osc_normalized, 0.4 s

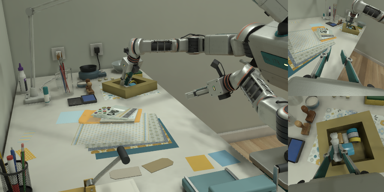R 689 -677 51, 22 -49 -84, -91 -41 0, 20. L 525 -99 141, 44 -80 -41, -88 -47 -1, 40. Camera 1069 1206 605, -24 -92 -31, -96 27 -6

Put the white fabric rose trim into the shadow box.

[-0.017, 0.038, 0.285, 0.000, 0.000, 0.000, 0.65, 0.000, 0.000, 0.000, 0.000, 0.000, 0.000, 0.44]
